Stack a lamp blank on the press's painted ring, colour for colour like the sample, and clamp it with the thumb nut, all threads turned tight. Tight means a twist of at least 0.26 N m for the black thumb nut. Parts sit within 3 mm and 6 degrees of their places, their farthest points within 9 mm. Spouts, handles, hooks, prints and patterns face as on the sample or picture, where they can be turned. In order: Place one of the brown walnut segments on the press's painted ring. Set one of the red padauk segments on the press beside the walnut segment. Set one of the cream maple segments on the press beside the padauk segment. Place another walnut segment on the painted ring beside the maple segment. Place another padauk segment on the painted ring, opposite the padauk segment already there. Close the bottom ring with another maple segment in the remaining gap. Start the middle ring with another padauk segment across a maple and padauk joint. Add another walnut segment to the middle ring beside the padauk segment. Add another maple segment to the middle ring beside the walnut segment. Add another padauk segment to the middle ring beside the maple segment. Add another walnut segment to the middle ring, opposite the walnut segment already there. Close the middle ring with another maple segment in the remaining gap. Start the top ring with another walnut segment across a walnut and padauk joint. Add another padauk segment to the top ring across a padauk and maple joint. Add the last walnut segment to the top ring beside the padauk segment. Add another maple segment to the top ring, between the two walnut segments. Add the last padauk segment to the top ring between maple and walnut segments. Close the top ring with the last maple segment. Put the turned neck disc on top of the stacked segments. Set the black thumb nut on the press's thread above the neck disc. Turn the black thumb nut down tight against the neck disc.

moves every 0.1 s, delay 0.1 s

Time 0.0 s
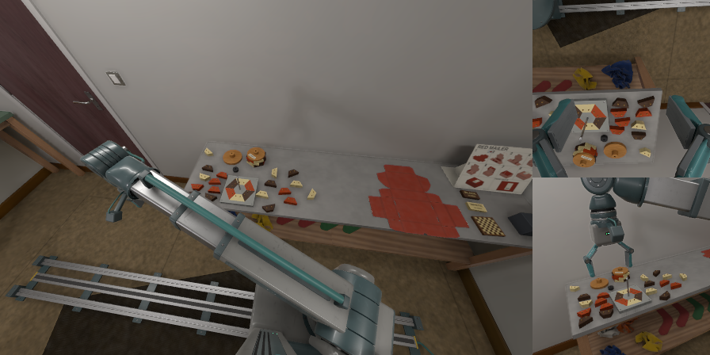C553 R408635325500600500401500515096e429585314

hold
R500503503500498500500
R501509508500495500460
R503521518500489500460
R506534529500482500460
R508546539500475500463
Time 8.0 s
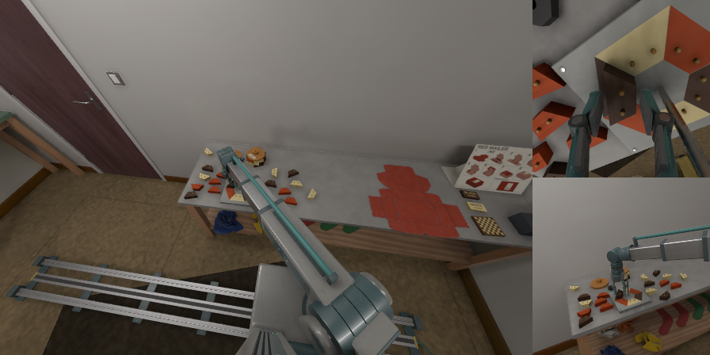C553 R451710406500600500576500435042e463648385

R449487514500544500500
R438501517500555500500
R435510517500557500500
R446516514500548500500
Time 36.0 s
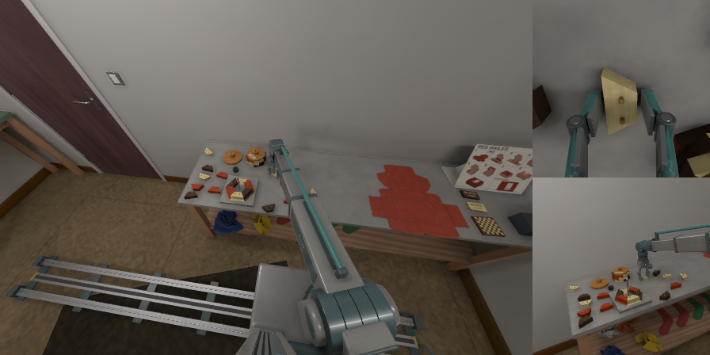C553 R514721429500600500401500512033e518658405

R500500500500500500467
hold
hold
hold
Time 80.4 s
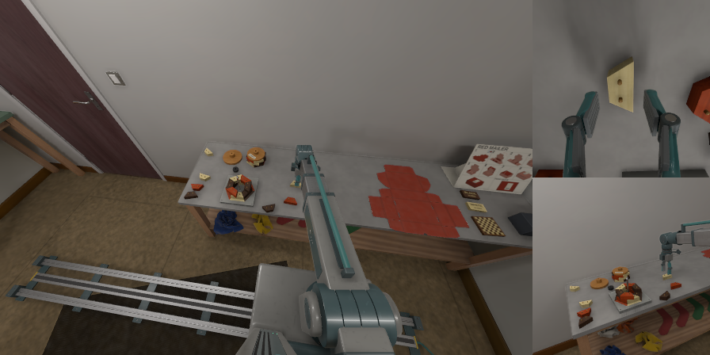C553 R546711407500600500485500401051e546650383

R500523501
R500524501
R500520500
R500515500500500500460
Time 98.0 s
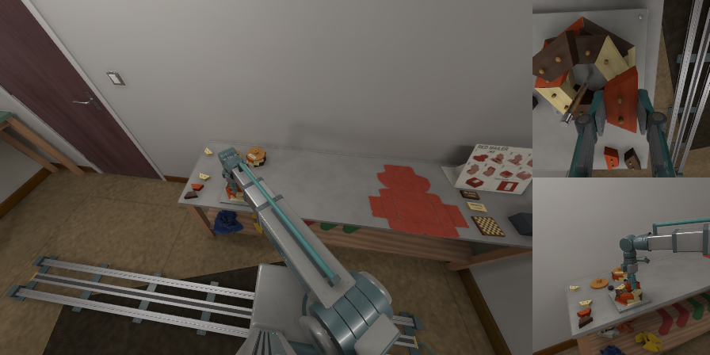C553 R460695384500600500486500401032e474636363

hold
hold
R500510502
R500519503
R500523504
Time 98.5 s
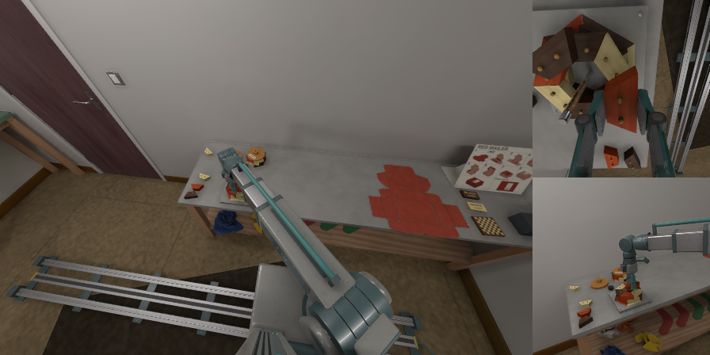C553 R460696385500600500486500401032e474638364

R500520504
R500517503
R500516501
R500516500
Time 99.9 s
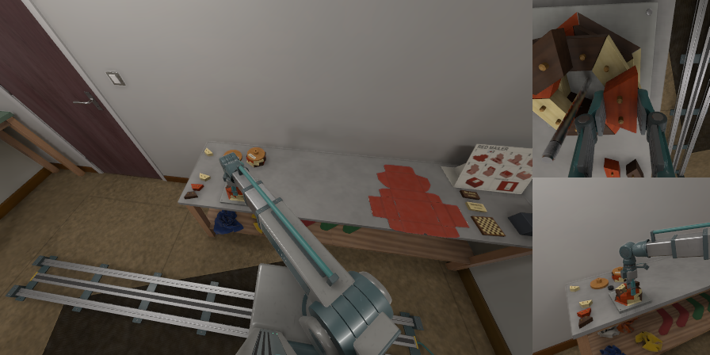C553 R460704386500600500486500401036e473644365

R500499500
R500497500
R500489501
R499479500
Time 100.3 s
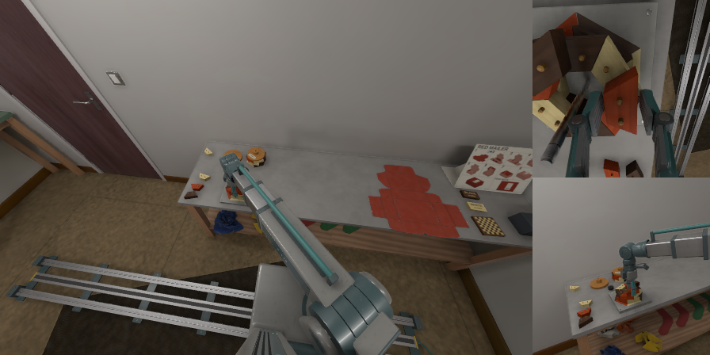C553 R460704386500600500486500401042e473643365

R493472499500499500500
R483471496500498500497
R465479493500495500500
R449489491500493500500
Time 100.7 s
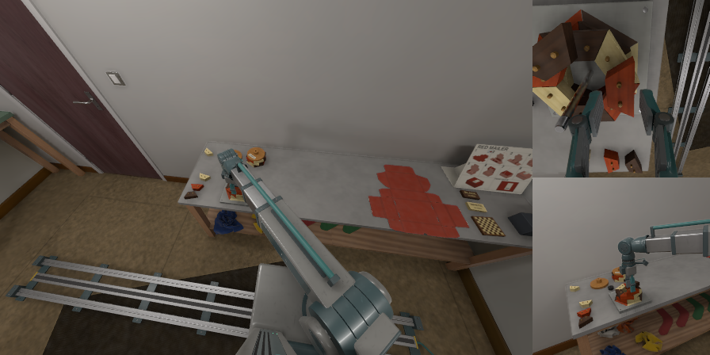C553 R457696385500600500487500401041e469636364

R434499492500491500500
R425505494500491500500
R421512497500490500500
R420519501500490500500
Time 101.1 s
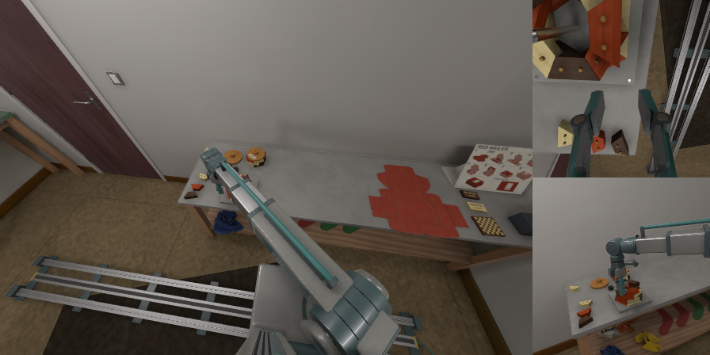C553 R436695383500600500496500400039e449636364

R420526505500489500500
R420531509500489500500
R424532513500490501500
R430529515500491501500
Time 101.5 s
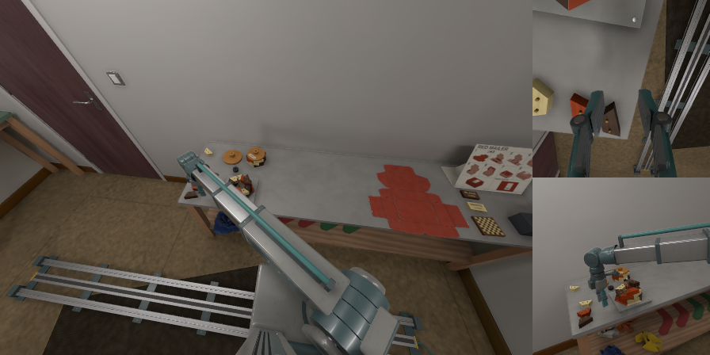C553 R411703385501600500508500400039e425644368

R445523514500493501500
R462517511500495500500
R479509506
R491504503
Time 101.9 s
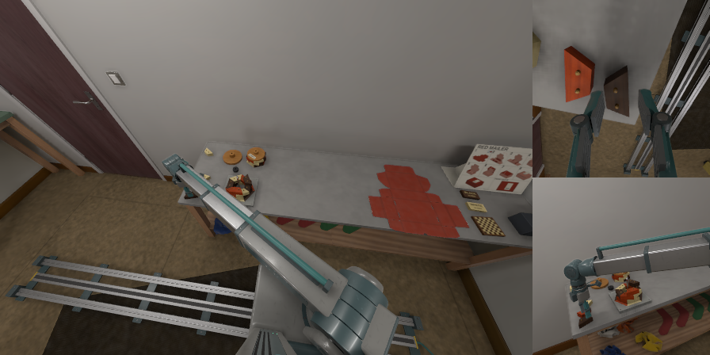C553 R393711389501600500516500401039e411650373

hold
hold
hold
R500508500
R500516500
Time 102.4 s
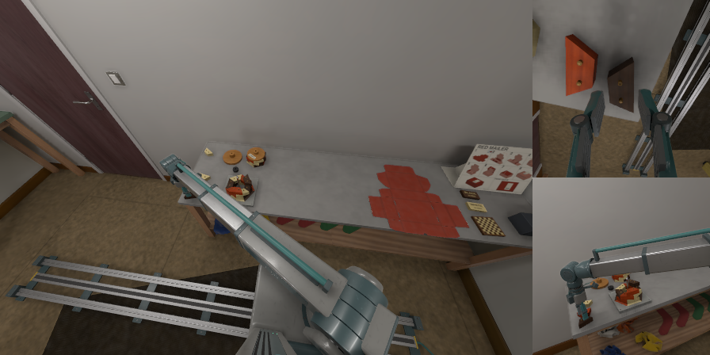C553 R392711390500600500516500401039e410651373

R499523500
R499524500
R500520500
R500514500500500501461
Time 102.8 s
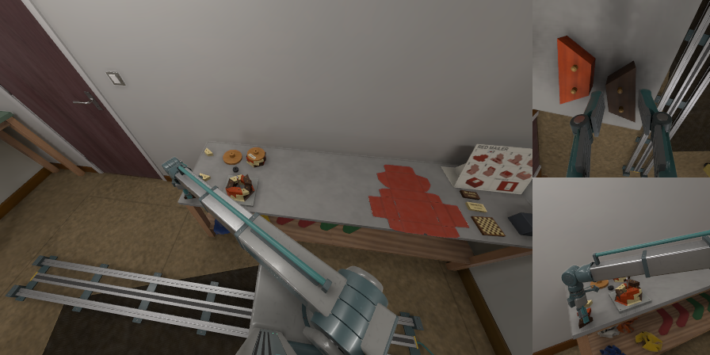C553 R392718390500600500516500401039e410657373

R500508500
R500504500
hold
hold
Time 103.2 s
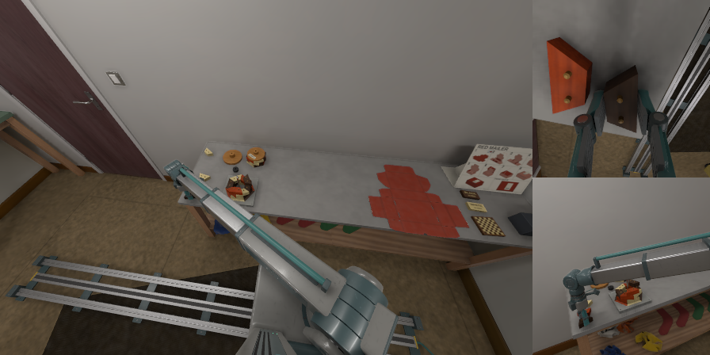C553 R392721390500600500516500401033e410659373

hold
R500500500
R501495500
R504488500500503500500
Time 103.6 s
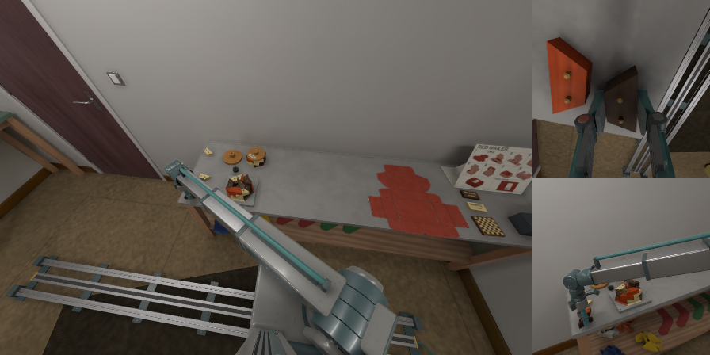C553 R392721390500600500516500401032e410659373

R515475501500510500500
R528465502500519500500
R546460503500530500500
R560460503500540500500
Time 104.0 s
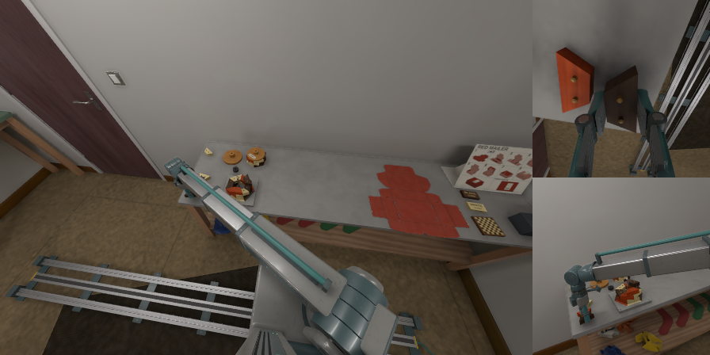C553 R397713390500600500504500400032e417650373

R570467504500547499500
R574474505500550499500
R576481505500552499500
R576484505500552500500
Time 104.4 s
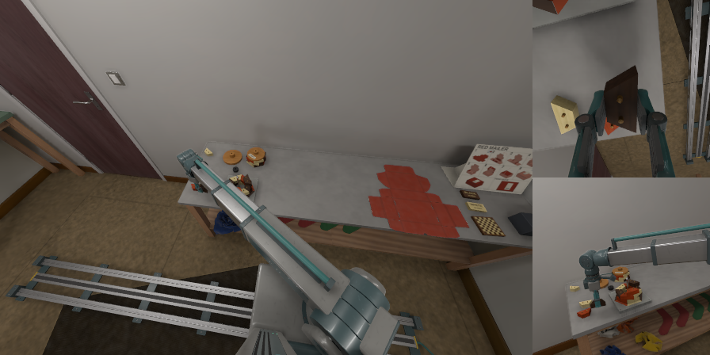C553 R419702391500600500455500411032e438642373

R573485504500550500500
R567484504500545500500
R552486503500536499500
R537489502500525499500
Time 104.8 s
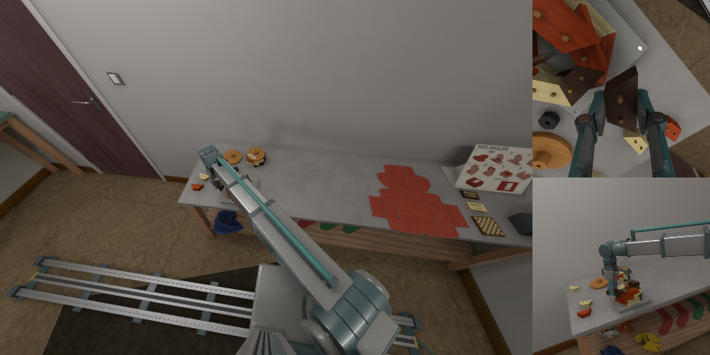C553 R442697392499600500415500447032e459637372

R520493501500514499500
R509497501
R503499501500502500500
hold
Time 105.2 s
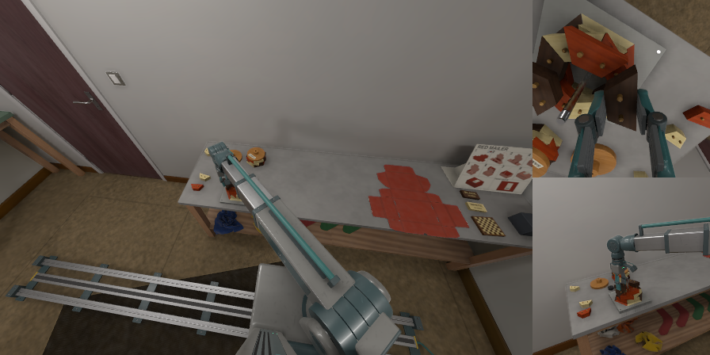C553 R449695393500600500407500463032e463636372

R500500500
hold
R500504500
R501512501
R502517502
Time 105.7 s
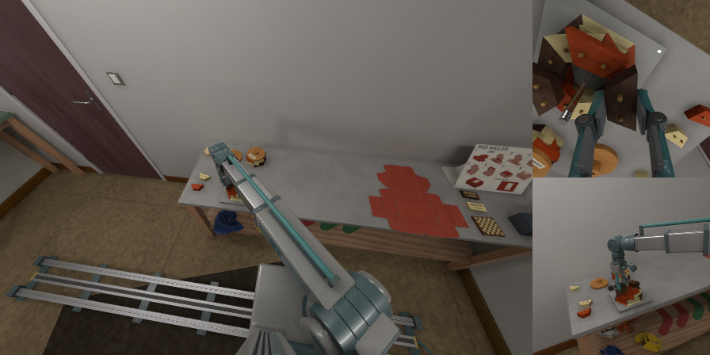C553 R449695393500600500407500463032e463637372

R503518502
R503517501
R502516500
R501516500
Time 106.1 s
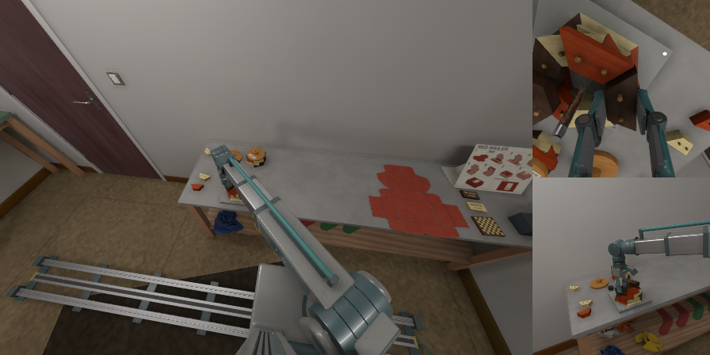C553 R450701393500600500407500463032e464642373

R500516500
R500513500
hold
hold
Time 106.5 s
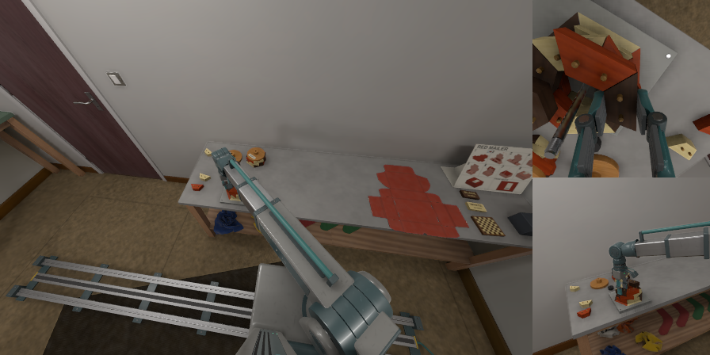C553 R450703394500600500407500463032e464643373

hold
R500508500
R500504500
R500502500
R500501500500500500510
hold
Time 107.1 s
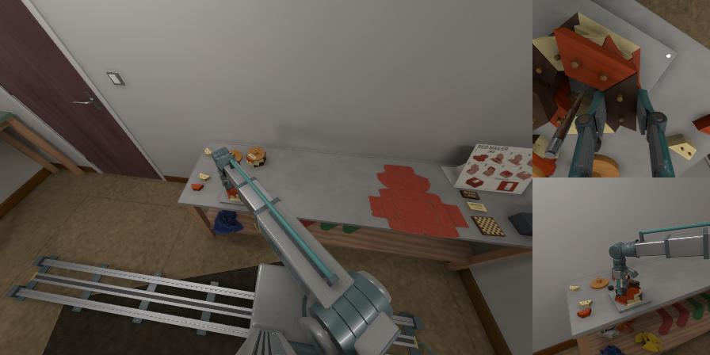C553 R450703394500600500407500463032e464643373

hold
hold
R500498500
R499489500
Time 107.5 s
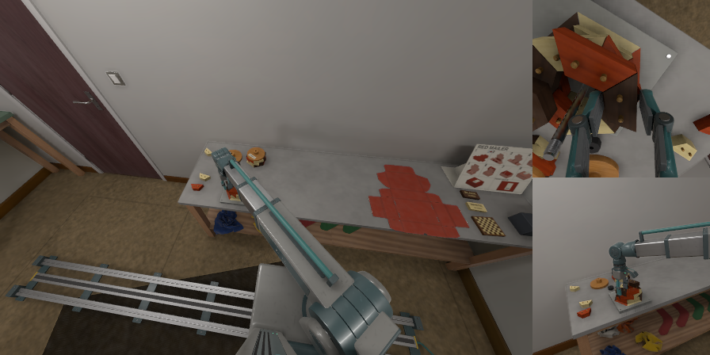C553 R450703393500600500407500463042e464643373

R497478502499499500509
R488468507500494500500
R477466513500489500500
R463479522500481500500
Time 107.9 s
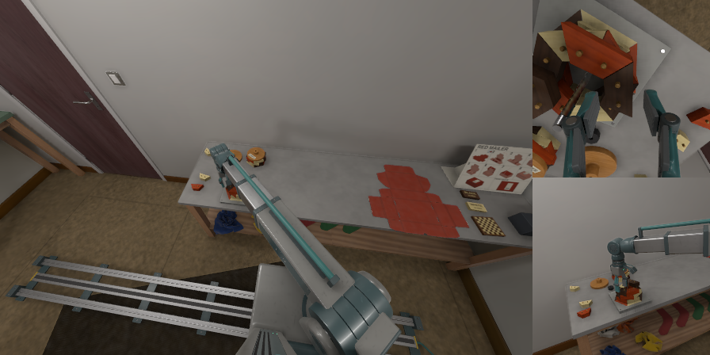C553 R447695395500600500409500458051e461636374

R451496529500475500500
R443514534500471500500
R439525536500469500500
R438531536500468500500
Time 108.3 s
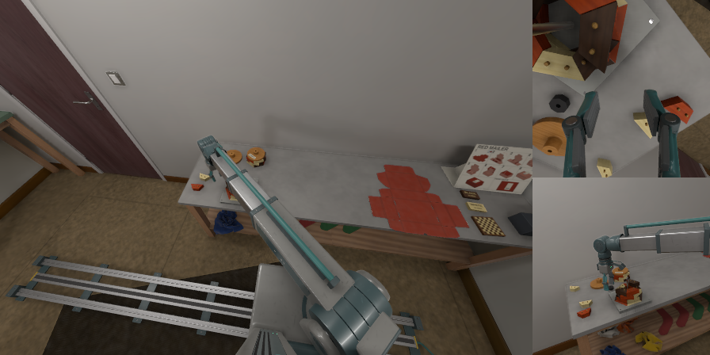C553 R431696405500600500425500434051e446637385

R438533536500468500500
R441533535500469500500
R446531532500472500500
R457524525500478501500
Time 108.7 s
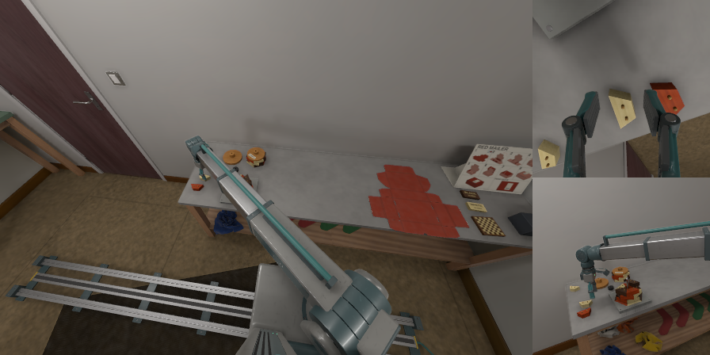C553 R412707417501600500453500412051e427647398

R470517517500485501500
R484509509500491501500
R493504504
hold
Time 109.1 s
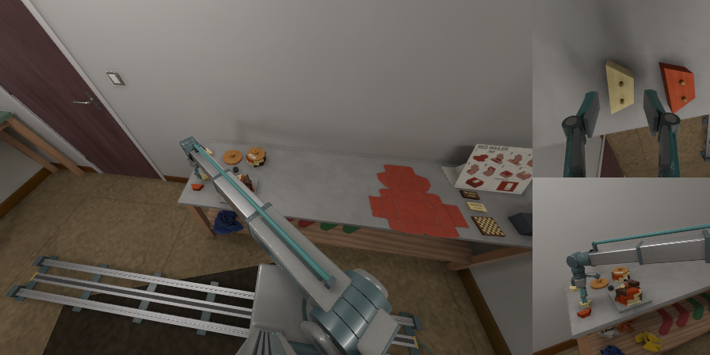C553 R404711421500600500465500406051e420651402

hold
hold
R500508500
R499516500
R499523500
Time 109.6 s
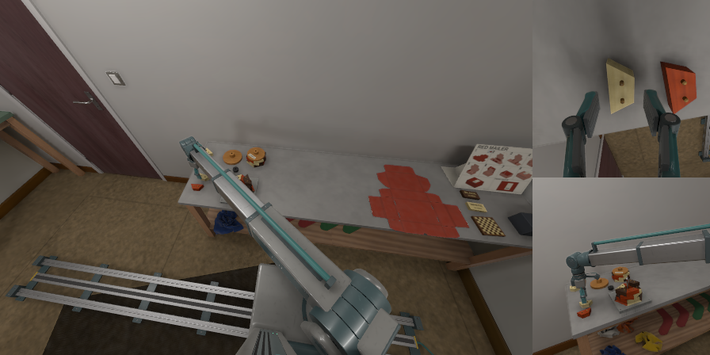C553 R404713421500600500466500406051e420653403

R499524500
R500520500
R500515500500501500460
R500508500500500500460
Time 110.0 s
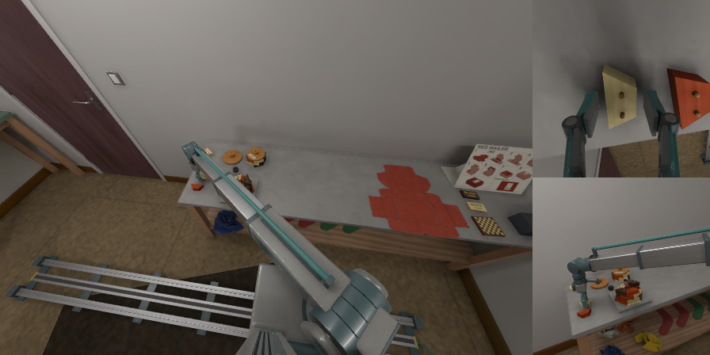C553 R404720421500600500465500406051e420659403

R500504500500500500460
R500501500500500500460
R500500500500500500462
hold
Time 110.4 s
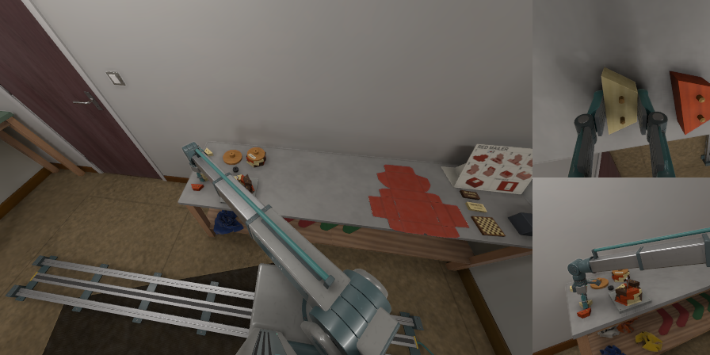C553 R404721421500600500465500406032e420659403

R500499500
R501494500
R505486500500497500500
R517474501500489500500
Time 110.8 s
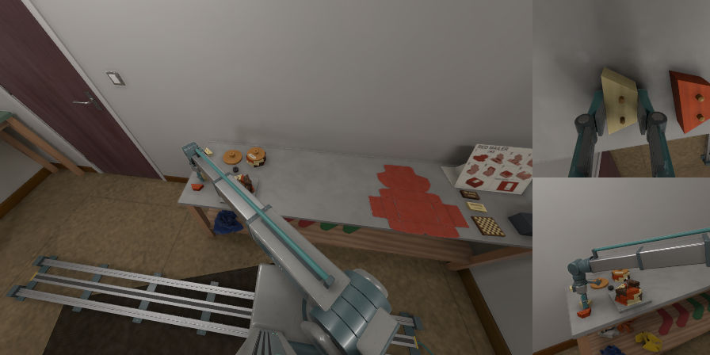C553 R404719421500600500466500406032e420658403

R532463500500478500500
R552458497500464500500
R568459493500452500500
R577464485500444500500
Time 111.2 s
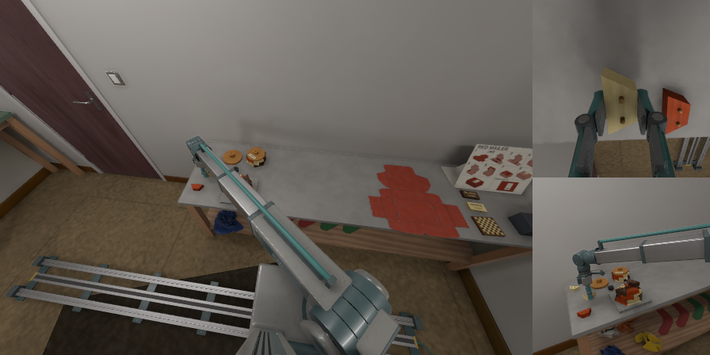C553 R421706420500600500506500400032e433647401

R579471478500441500500
R574476471501442500500
R567479468501446499500
R552483471500457499500
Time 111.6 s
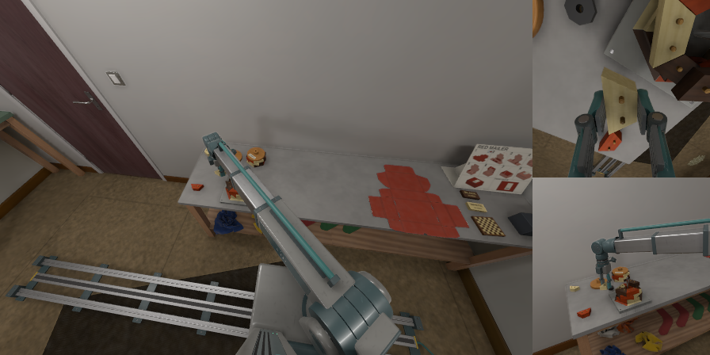C553 R442698412499600500558501419032e456639391

R536487477500469499500
R520492487500482500500
R509496494
hold
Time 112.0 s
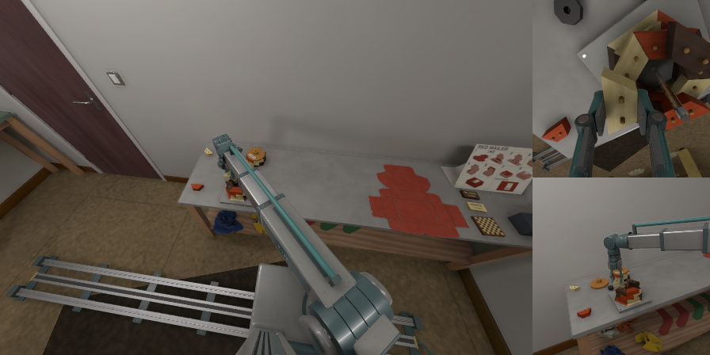C553 R451695406500600500578500438032e464636385

hold
hold
R500510499
R501519497500501500500
R502523497
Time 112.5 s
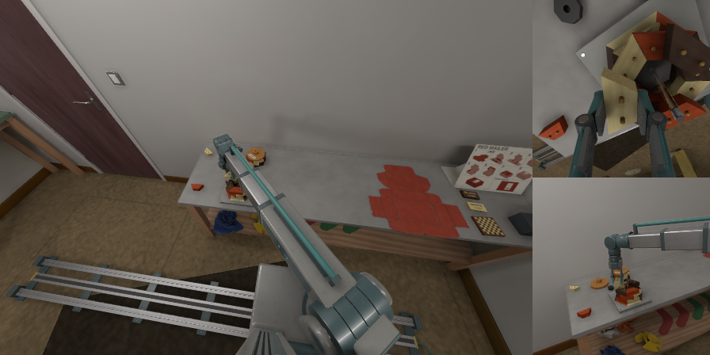C553 R451696406500600500579500438032e465638385

R502520497
R502517498
R501516499
R500516500
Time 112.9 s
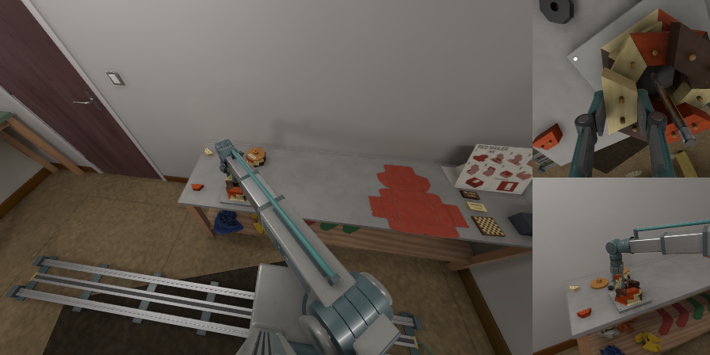C553 R452703405500600500578500438032e465643384

R500515500
hold
R500513500
hold
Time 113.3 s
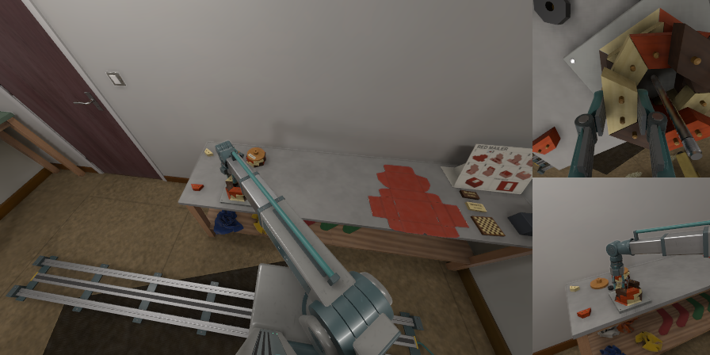C553 R452704406499600500578501438032e465644385

hold
R500508500
R500504500
R500502500
R500501500500500499510
hold
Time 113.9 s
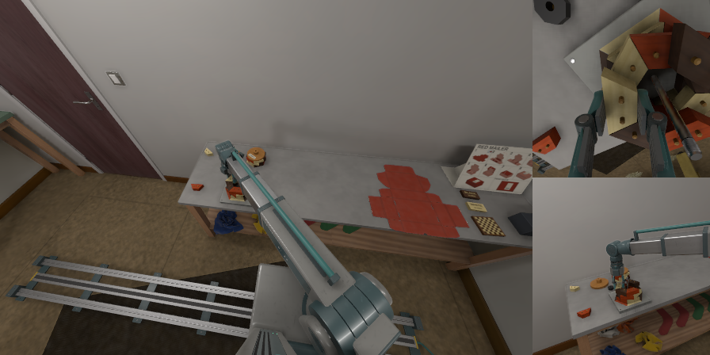C553 R452704406500600500578501438032e465644384

hold
hold
hold
hold
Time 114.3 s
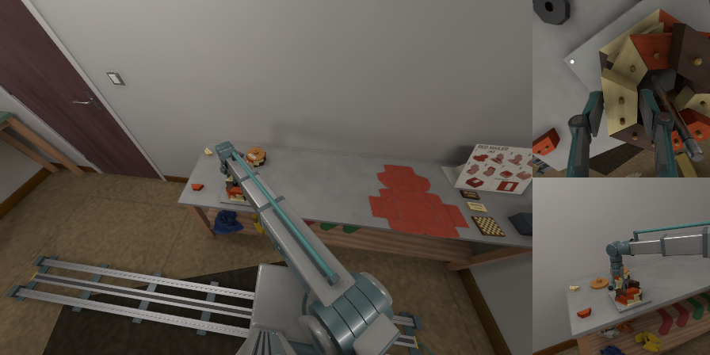C553 R452704405500600500578500438042e465644384

R500499500
R500492500
R499484500
R493471500500504500500
R483464499500508500509
R466468498500517500500
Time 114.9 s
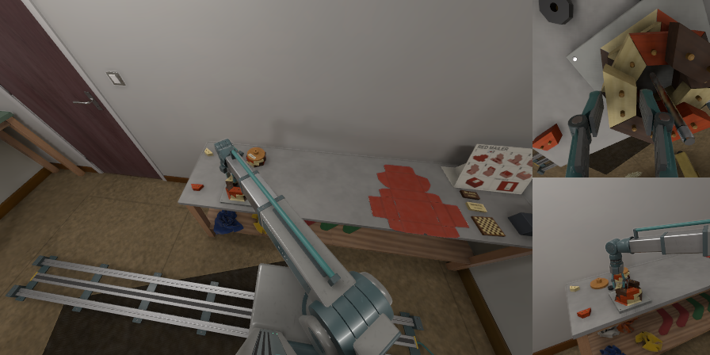C553 R451699405500600500577500436042e463638384

R449481497500525500500
R434503497500533500500
R425521496500537501500
R421533496500540501500
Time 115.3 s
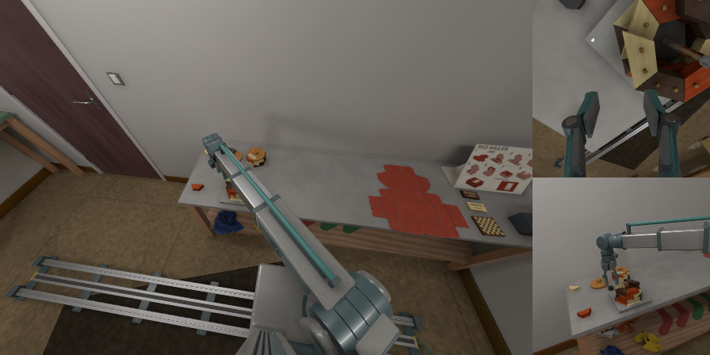C553 R435693405501600500557500418051e446636384

R420537495500540501500
R423536496500539500500
R430535496500536500500
R445527497500528500500
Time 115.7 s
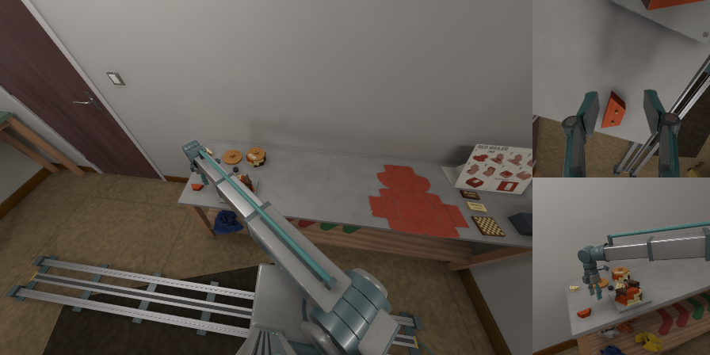C553 R410705404501600500516500401051e423646385

R461519498500520501500
R479510499500511501500
R490504499
hold
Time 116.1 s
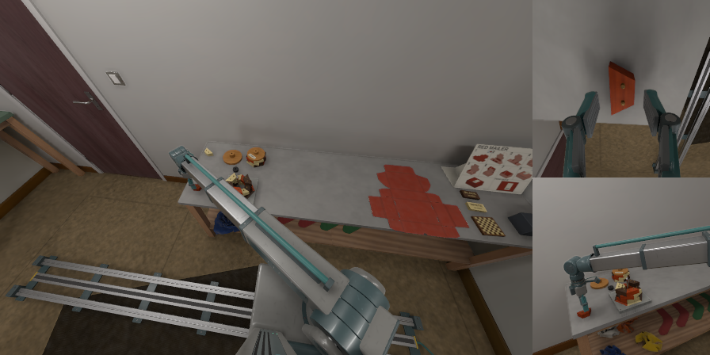C553 R397711403500600500494500400051e414651385

hold
hold
R500508500
R500516500
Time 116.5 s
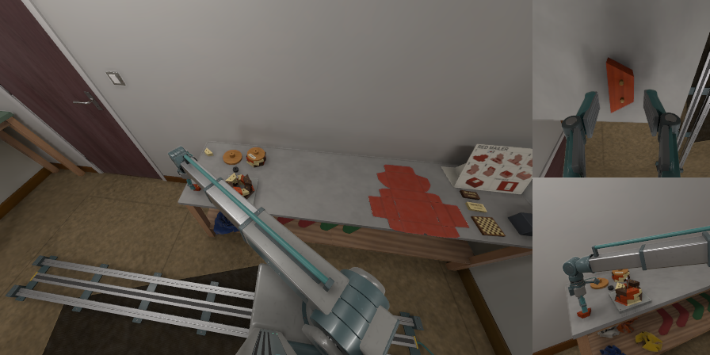C553 R397711403500600500493500400051e414651385

R500523500
R500525501500501500500
R500521500
R500515500500501500460
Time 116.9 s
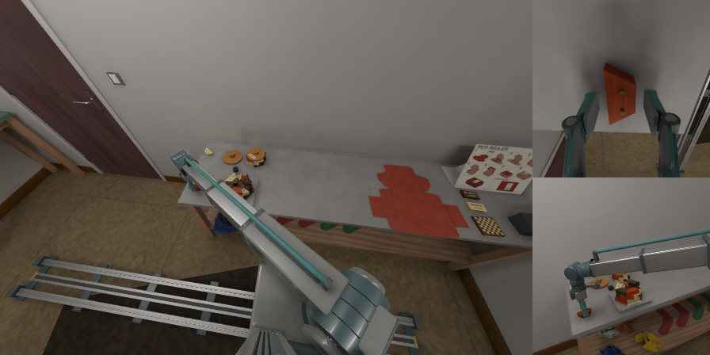C553 R397719403500600500493500400051e414657385

R500508500500500500460
R500504500500500500460
hold
R500500500500500500460
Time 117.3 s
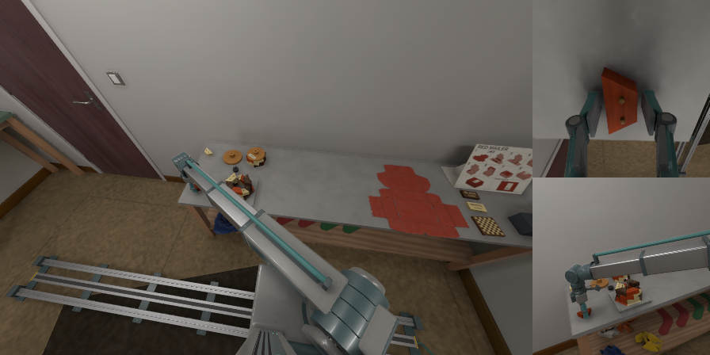C553 R397721403500600500492500400035e414659385

R500500500500500500465
hold
hold
R500499500
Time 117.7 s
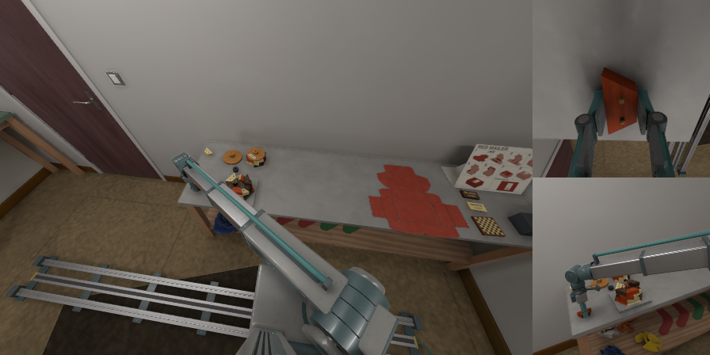C553 R397721403500600500492500400032e414659385

R501494500
R504487500
R514475502
R527465504
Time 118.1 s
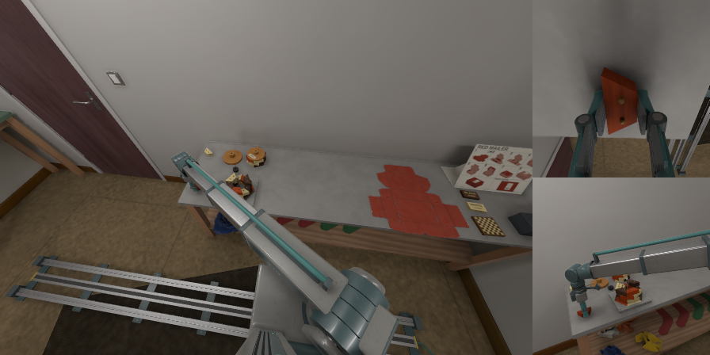C553 R398718403500600500492500400032e415656385

R544457506500501500500
R558454507500502500500
R567454508500502500500
R572455509500502500500
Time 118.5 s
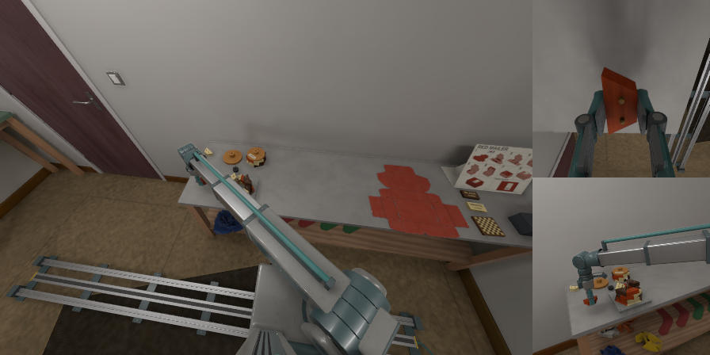C553 R414703405500600500491500400032e430644386

R573460510500502500500
R574467510500503499500
R573479510
R573491510500503499500
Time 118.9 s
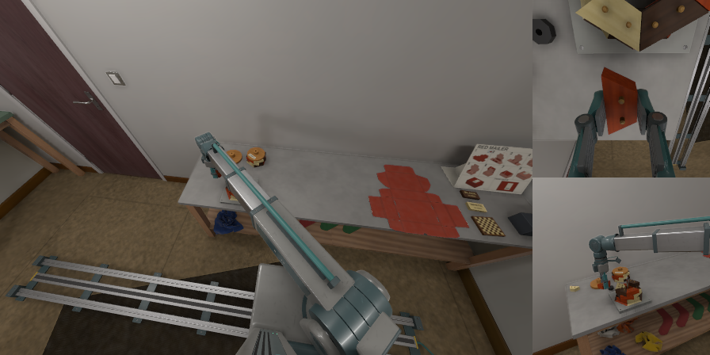C553 R438692408500600500488500401032e452633387

R570502509
R564509509500502500500
R551511507
R536509505
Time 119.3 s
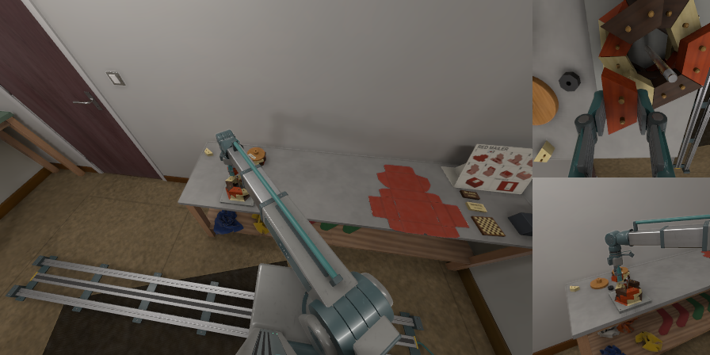C553 R460694411499600500486500401032e471635389

R520506502
hold
hold
hold
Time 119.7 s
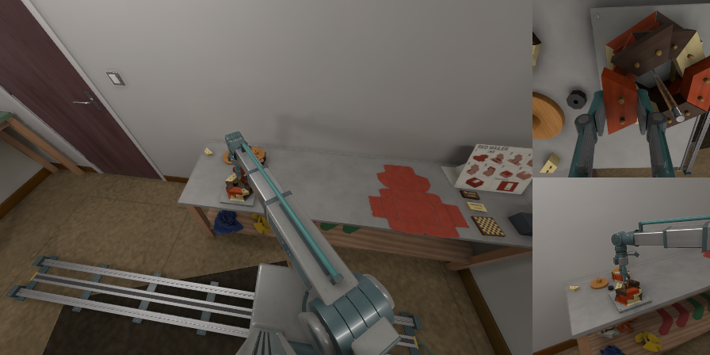C553 R464695411500600500486500401032e475636389

hold
R499509499500501500500
R499518497
R499522497
R499520497
